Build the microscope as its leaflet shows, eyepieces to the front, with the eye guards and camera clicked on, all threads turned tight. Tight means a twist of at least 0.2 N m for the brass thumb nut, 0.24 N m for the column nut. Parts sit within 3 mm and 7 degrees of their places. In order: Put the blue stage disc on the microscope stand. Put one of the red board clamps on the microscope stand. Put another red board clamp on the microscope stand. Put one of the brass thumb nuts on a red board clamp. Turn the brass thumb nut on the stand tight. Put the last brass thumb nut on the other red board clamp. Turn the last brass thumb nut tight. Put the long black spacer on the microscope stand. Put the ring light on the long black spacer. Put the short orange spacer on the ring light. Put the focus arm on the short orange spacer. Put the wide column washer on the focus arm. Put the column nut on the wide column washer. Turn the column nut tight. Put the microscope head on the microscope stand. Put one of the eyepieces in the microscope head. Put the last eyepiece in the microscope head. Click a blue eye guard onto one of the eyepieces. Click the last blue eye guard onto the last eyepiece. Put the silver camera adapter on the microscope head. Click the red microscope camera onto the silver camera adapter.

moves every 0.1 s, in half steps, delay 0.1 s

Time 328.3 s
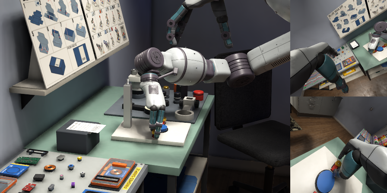C517 R509652650499600501512501401029t521524653i522592655m508554593e594617734 L538557567500600500598500478119t522514652i530370654m506370654e631552484

R500500500501442498500t500500501
R501498498501442498500t501500500
R501498498503442500500t501501500
R498500499503442500500
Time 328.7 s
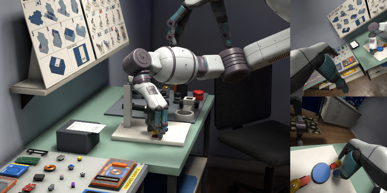C517 R509652650499600500551501414030t521523654i522592655m508554593e587609725 L537557567500600500598500478119t522514652i530370654m506370654e631552484

R500500500503442500500
R500500500503442500500
R501500498503442500500
R501500498503450500500
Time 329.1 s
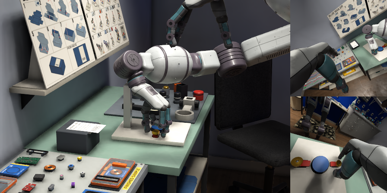C517 R509652650498600500581501441029t521523653i522592655m508554593e581601714 L537557567500600500598499478119t522514652i530370654m506370654e631552484

R501498498503460500500
R500500500503466500500
R500500500503468500500
R501500498503468500500
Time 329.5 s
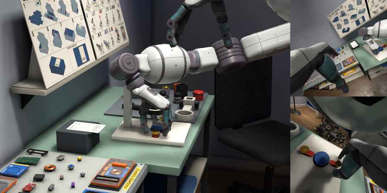C517 R509652650499600500595501469029t521523653i522592655m508554593e579596705 L538557567500600500598500478119t522514652i530370654m506370654e631552484

R500502500502474501500
hold
hold
hold
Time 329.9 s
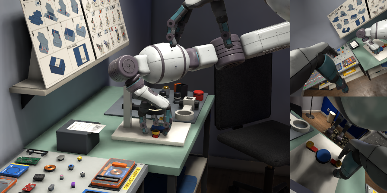C517 R509652650498600500599502486029t521523653i522593655m508554593e577592702 L538557567500600500598500478119t522514652i530370654m506370654e631552484

hold
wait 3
Rt500502500i500498500
Rt500505500i500495500
hold
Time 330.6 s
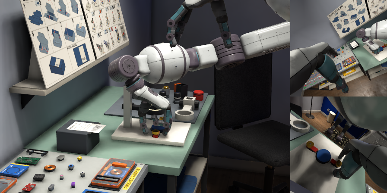C517 R509652650498600500599502485028t521524653i522592655m508554593e577592702 L538557567500600500598500478119t522514652i530370654m506370654e632552484

Rt500504500i500495500
Rt500504500i501495500
Rt500504500i501495500
Rt500504500i501495500
